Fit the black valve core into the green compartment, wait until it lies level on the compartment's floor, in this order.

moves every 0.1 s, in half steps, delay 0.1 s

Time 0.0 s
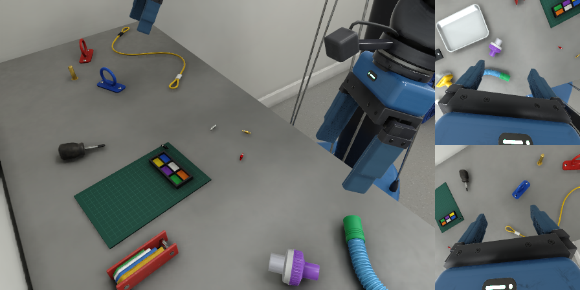C543 R451578442453585475463506593094e546551493 L538578325464592485493513599094e605550395

hold
R500504500 L500506500
R500518500e500518500 L500518500e500518500
R500536500e500536500 L500534500e500536500
R500546500e500544500 L500544500e500544500
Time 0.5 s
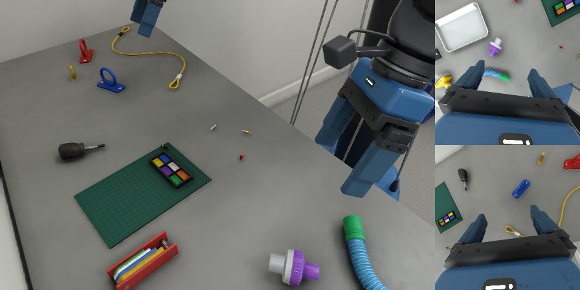C543 R451581442453585475463506593094e546552493 L538582325464592485492513599094e605551395

R500544500e501542502 L500544500e501542502
R500536500e500540500 L500538500e500540500
R500522500e497532499 L500522500e499532498
hold
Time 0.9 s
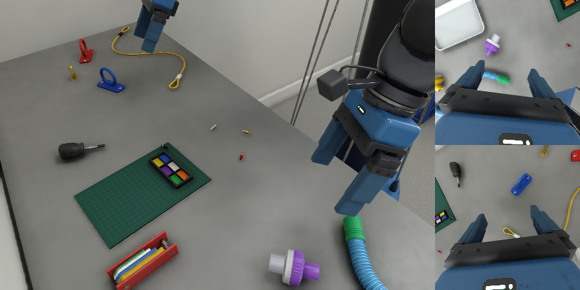C543 R451591442453585475463506593094e546563493 L538591325464592485492513599094e605562395

hold
hold
hold
hold
L483504515500504500494
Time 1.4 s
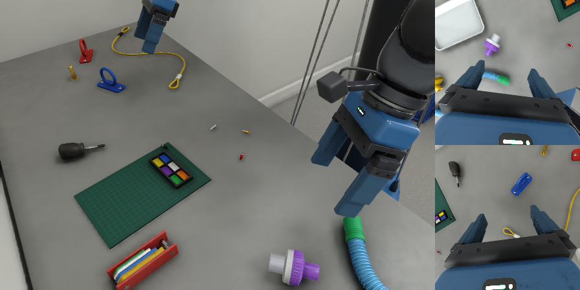C543 R451590442453585475463506593094e546563493 L538591325464592485492513599094e605562395

L461506530503510501482
L440506546503514501500
L425506556503516501469
L416508562504518500500
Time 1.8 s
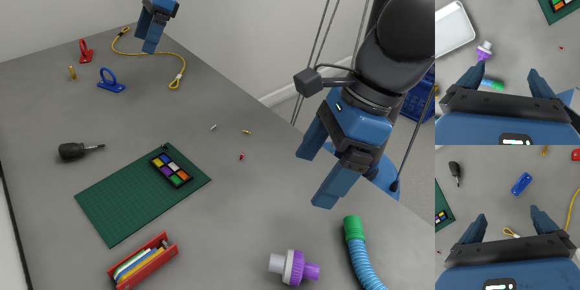C543 R451590442453585475463506593094e546563493 L528592333462592489500512599079e602562395

L414506565504520500479
L410506567503520501500
L410508567504520500487
L412506566504522500500
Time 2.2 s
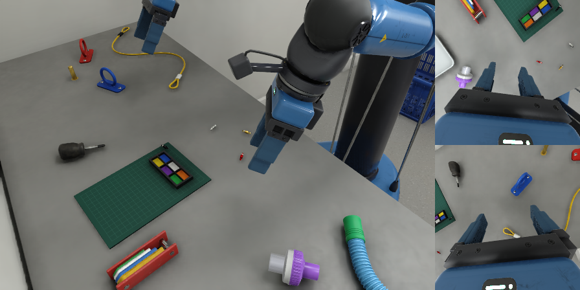C543 R451591442453585475463506593094e546563493 L508594348462592497515509598043e593560394

L412506566504522500487
L414510565504522500500
L414514565504522500495
L414518565504524500500
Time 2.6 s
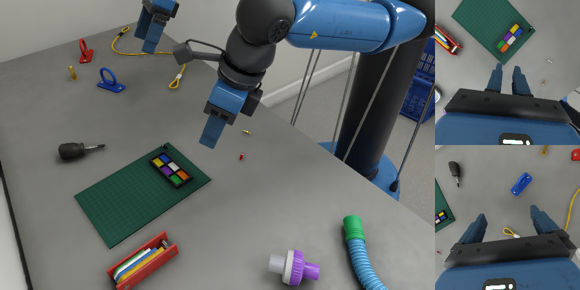C543 R451590442453585475463506593094e546563493 L489596362463593507531506595020e580556392

L416522565504526500500
L427528557506528499500
L442534545505528497500
L464536531504524498500
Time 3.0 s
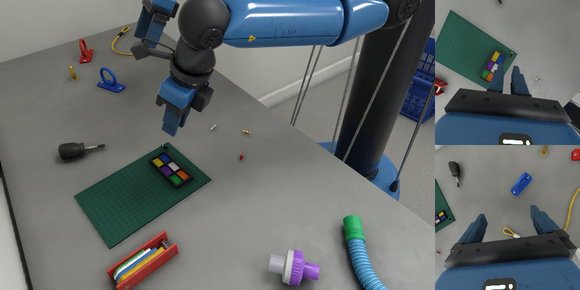C543 R450591442453585475463506593094e546563493 L472602376467593517550501587020e565548392

L480530518502518499500
L493516508
L500504500501502502500
hold
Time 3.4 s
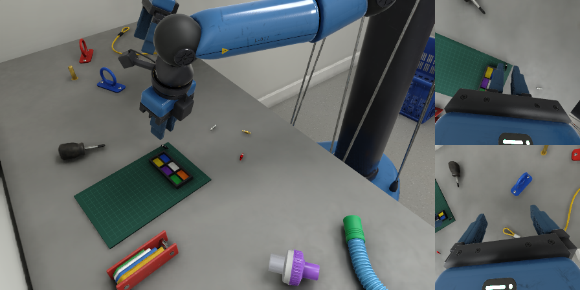C543 R450591442453585475463506593094e546563493 L468607379470593522559500581020e561545391

L502498499500500500500
hold
hold
hold
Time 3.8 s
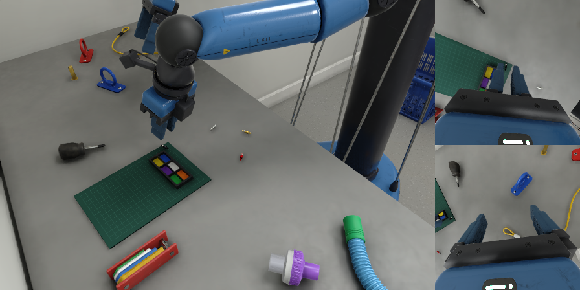C543 R451591442453585475463506593094e546563493 L468607379470593522559500581020e562545391

L495510503500502500500
L489520505
L488528508500504500500
L488534508
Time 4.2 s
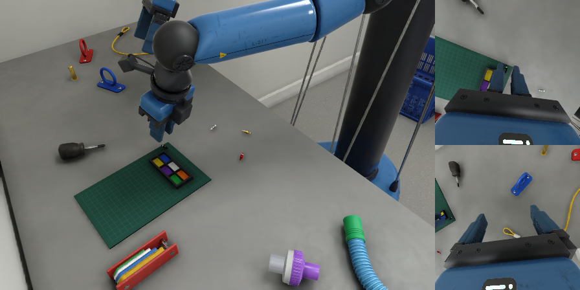C543 R451590442453585475463506593094e546563493 L466612380470593523561500580020e559543391

L492532506500502500500
L497524504
L500516500
L502510499
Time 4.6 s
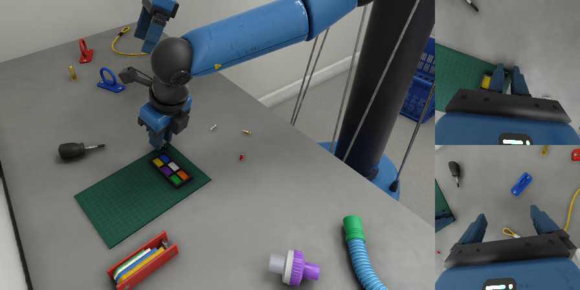C543 R450591442453585475463506593094e546563493 L465617381471593523561500579020e555540390

hold
L500500500
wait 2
L500498500500500500480
L500500500
hold
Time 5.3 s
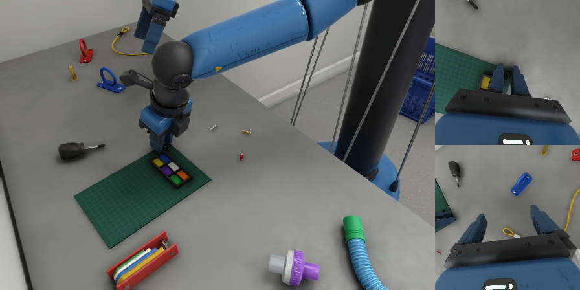C543 R450591442453585475463506593094e546563493 L465618381471593523561500579020e555540390

hold
hold
hold
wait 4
L502490499
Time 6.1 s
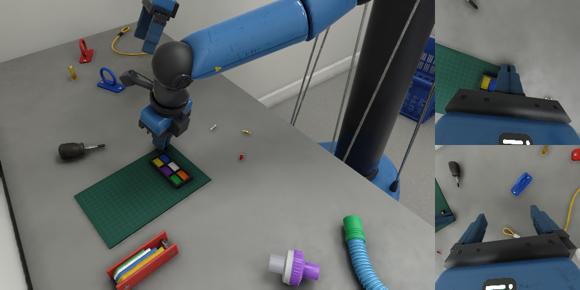C543 R451591442453585475463506593094e546563493 L465618381471593523561500579005e555540390

L504476498500502500500
L511462490500506500500
L522454481500512500500
L537458467500516500500
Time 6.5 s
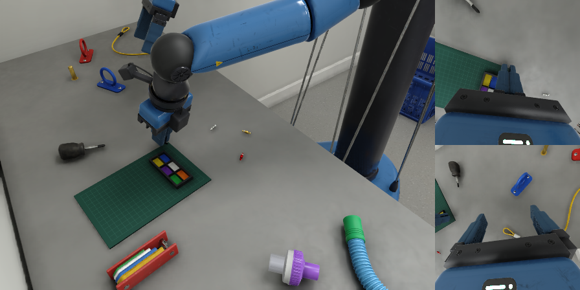C543 R450591442453585475463506593094e546563493 L466613380471593523563500578005e558542390

L550470456500516500500
L551486454502514499500
L545500459502514499500
L534508468500512500500
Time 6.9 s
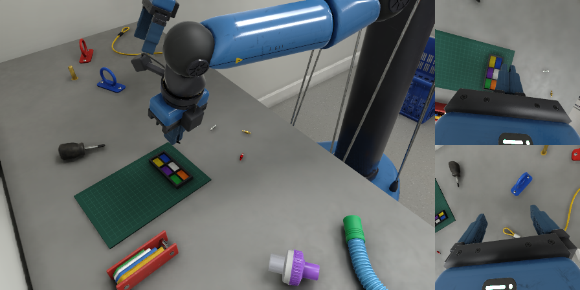C543 R451590442453585475463506593094e546563493 L475606371473593527571500570005e564546387

L523508478500508500500
L513504490
hold
hold
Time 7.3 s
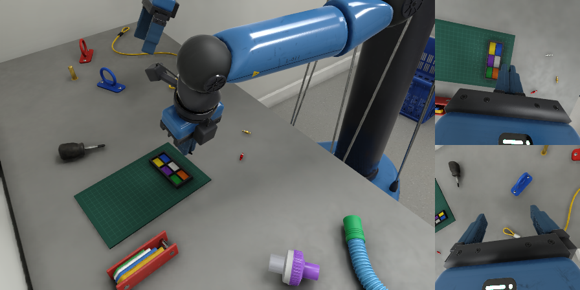C543 R450591442453585475463506593094e546563493 L481608366475593529576500565005e567547385

hold
hold
L489506485
L477512471
L469518464
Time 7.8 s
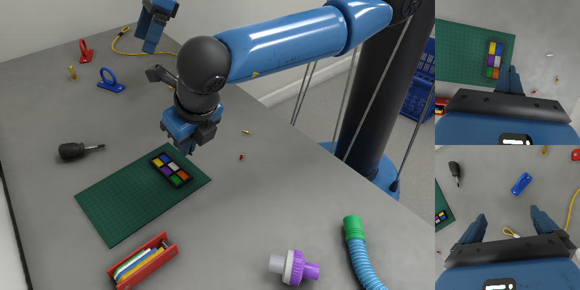C543 R451590442453585475463506593094e546563493 L480608365475593529576500565005e566546384

R500500500 L469524464
L479524475
L492520488
L498514496
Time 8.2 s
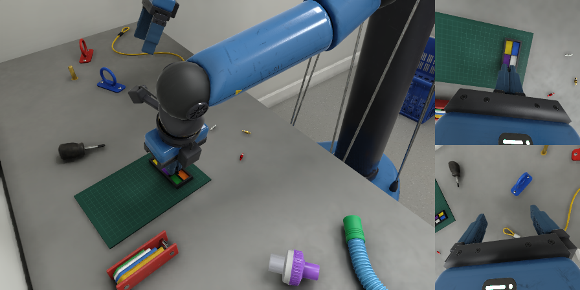C543 R450591442453585475463506593094e546563493 L474613358475592529576499565005e556535377

L500508500
hold
hold
hold
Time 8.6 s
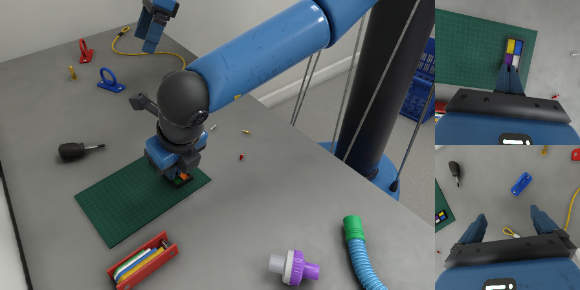C543 R451590442453585475463506593094e546563493 L474616358475593529576500566005e555534376

L500500500500500500515
L502500499500500500509
hold
hold
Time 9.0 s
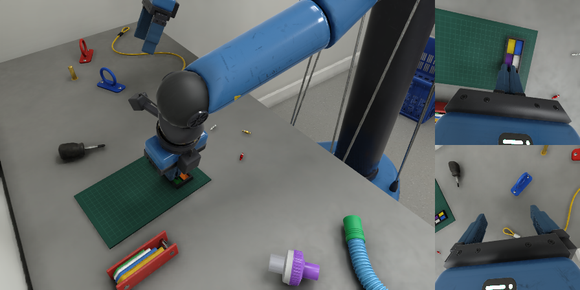C543 R451591442453585475463506593094e546563493 L474616357475593529576500566013e555534376

hold
hold
L500498500
L500488500
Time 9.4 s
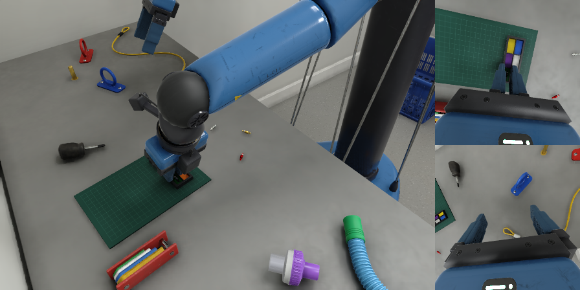C543 R451591442453585475463506593094e546563493 L474616357475593529576500566014e555534376

L500474500500500500516
L506452495
L514436487500500500531
L518428482
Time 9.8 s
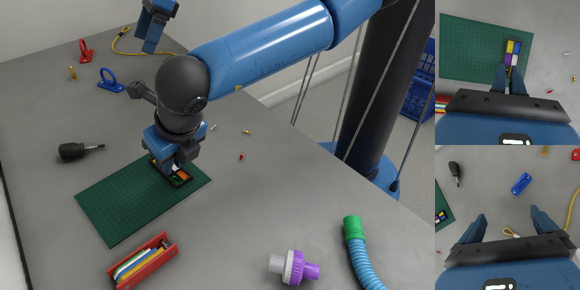C543 R450591442453585475463506593094e546563493 L475608356475593528575500566014e557537377

L517430481500500500536
L513448485
L508466489
L505484496
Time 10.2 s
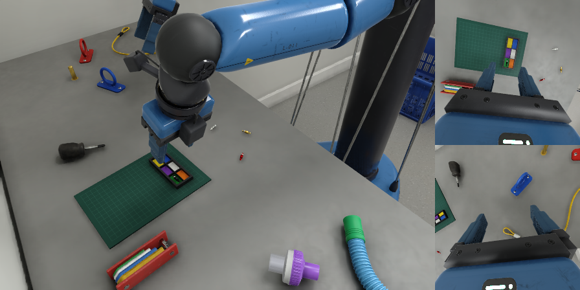C543 R451590442453585475463506593094e546563493 L478595353475593528575501566050e562540377

L502494499
hold
hold
hold
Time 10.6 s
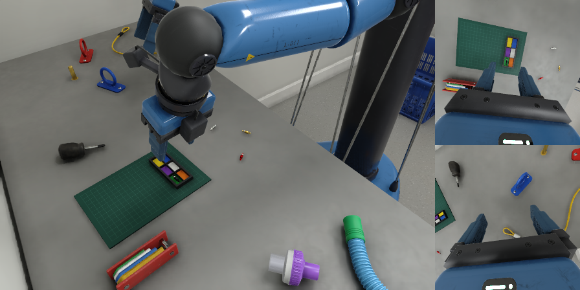C543 R451591442453585475463506593094e546563493 L478593352475593528575500566050e562540377

hold
hold
hold
hold
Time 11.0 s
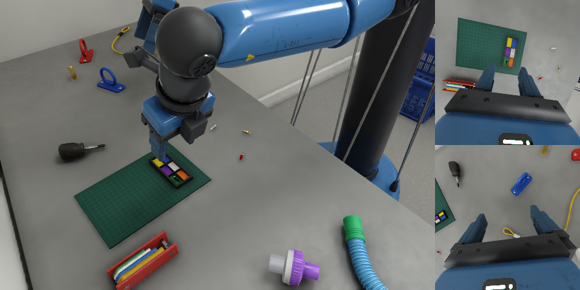C543 R451591442453585475463506593094e546563493 L478594352475593528575500566050e562540377

hold
hold
hold
hold
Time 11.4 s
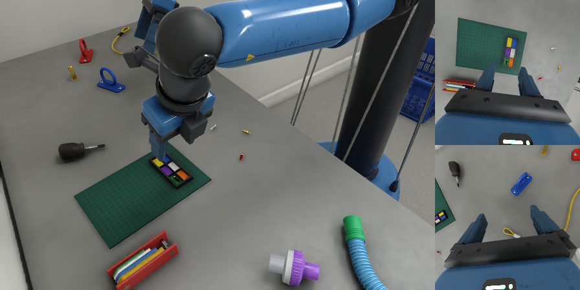C543 R451591442453585475463506593094e546563493 L478594352475593528575500566050e562540377

hold
hold
hold
hold
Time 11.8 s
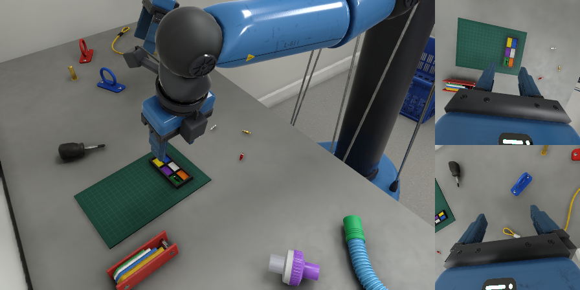C543 R451591442453585475463506593094e546563493 L478594352475593528575500566050e562540377

done
